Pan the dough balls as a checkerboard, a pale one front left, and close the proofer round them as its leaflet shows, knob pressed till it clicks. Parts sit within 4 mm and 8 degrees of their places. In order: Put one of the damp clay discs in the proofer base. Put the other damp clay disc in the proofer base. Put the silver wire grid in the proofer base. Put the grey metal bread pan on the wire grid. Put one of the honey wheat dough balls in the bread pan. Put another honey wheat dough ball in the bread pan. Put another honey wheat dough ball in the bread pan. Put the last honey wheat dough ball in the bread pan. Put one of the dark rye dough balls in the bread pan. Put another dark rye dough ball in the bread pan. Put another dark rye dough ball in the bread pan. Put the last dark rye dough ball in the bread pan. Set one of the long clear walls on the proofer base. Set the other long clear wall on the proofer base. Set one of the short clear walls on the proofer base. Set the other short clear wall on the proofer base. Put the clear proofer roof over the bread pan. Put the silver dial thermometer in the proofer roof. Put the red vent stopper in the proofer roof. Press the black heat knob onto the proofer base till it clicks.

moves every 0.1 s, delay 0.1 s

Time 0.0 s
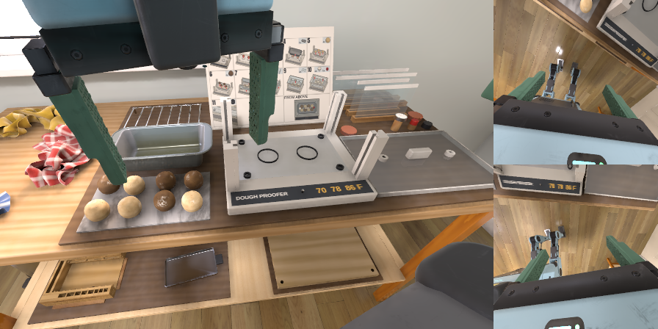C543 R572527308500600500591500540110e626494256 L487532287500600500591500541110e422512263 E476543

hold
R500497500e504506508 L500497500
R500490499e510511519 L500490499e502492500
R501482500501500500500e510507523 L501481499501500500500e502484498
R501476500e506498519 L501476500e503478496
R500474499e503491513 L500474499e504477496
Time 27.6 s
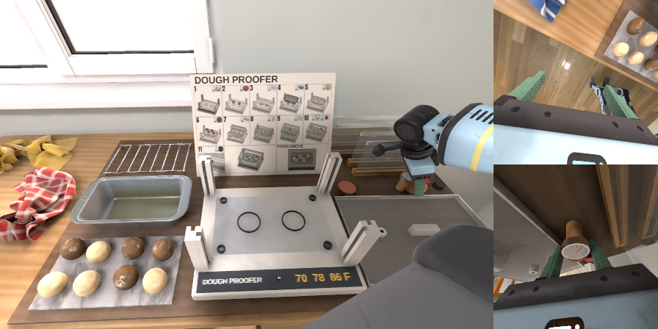C543 R622624357541590488524502597049e627555294 L370580262498600508597500524110e362545183 E476543

R500495498
R500493496
R502491495
R503490494
R505488492
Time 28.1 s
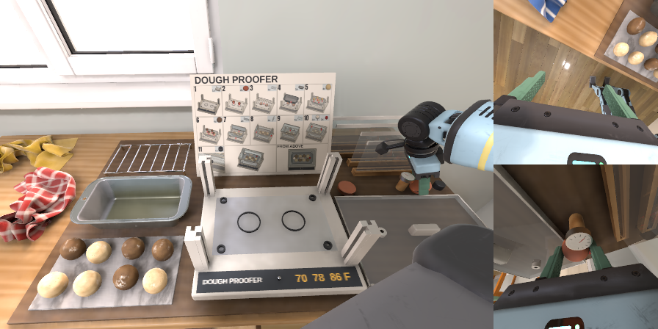C543 R622621355541590488524502597049e628553292 L370580262498600508597500524110e362545183 E476543

R507485491
R505482489500501501500
R500478487501501502500
R486481486502503504500
R465490486504507507500
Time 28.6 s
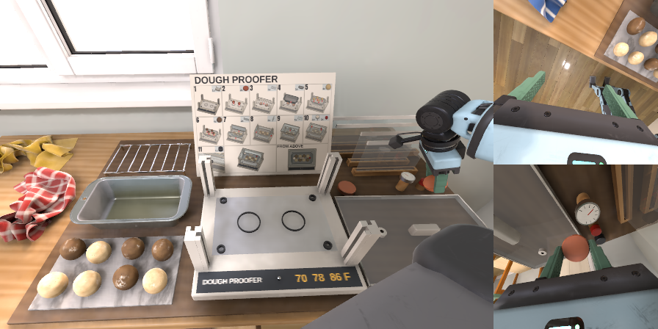C543 R623611349539591489525501597049e632548286 L370580262498600508597500524110e362545183 E476543

R450497487505509509500
R447500487505509510500
R447501488506509510500
R446501488506509510500
R445500488505509510500
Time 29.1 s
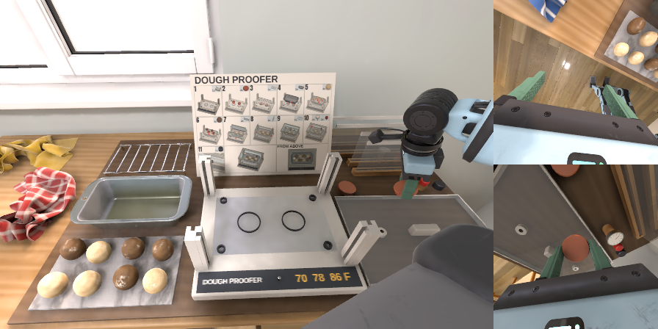C543 R599610342523597494539496592049e633547285 L370580262498600508597500524110e362545183 E476543

R446500488505509511500
R446500488506509511500
R446499488506509510500
R447499488506509510500e491505514
R447500489506508511500
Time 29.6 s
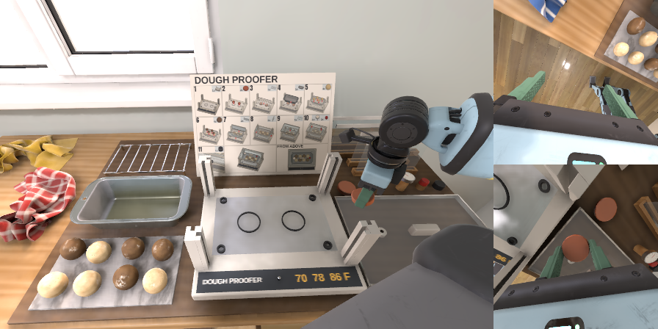C543 R566610335503600504557495582049e630550290 L370580262498600508597500524110e362545183 E476543

R447498489506508511500
R446499488505509510500
R448499489505509510500
R448500489506509510500
R458507491505507508500
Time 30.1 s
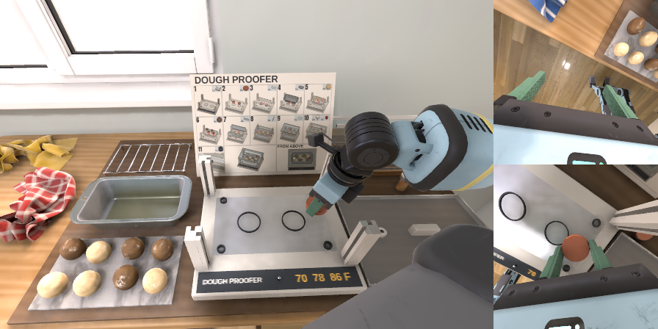C543 R537609329486598517571498571049e621556300 L370580262498600508597500524110e362545183 E476543

R476517495502504505500
R490517498
R497509499501500501500
hold
hold
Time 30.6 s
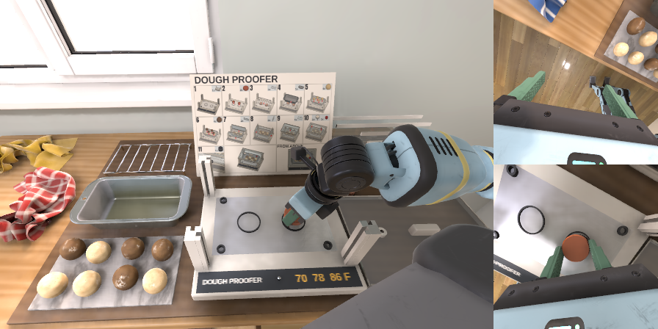C543 R527615327481596522574500567049e614563306 L370580262498600508597500524110e362545183 E476543

hold
hold
R501502501
R501505501499500501500
R501509501
R501510501
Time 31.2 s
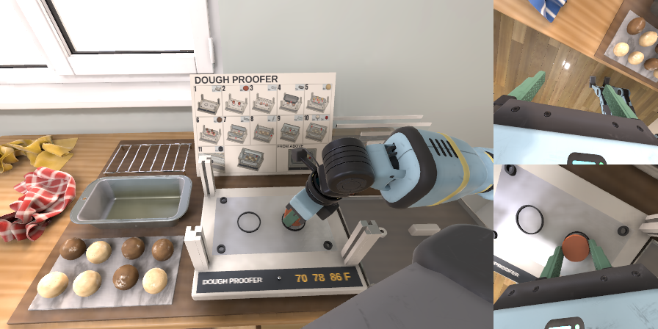C543 R528617327480596521574501567049e615563305 L370580262498600508597500524110e362545183 E476543

R501508500
R500505499500500501500
R500503500e501497500
hold
hold
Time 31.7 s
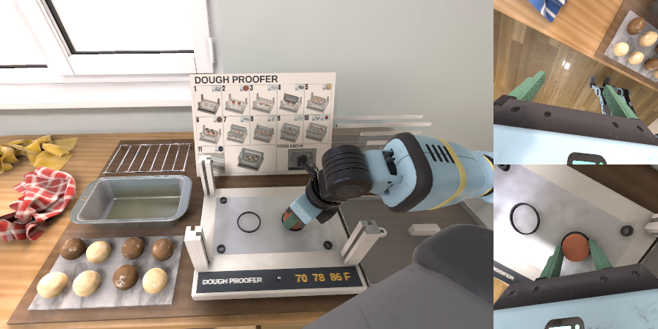C543 R528620327479596521574502567049e615563304 L370580262498600508597500524110e362545183 E476543

hold
R500501500500500500518
hold
hold
hold
R500494500
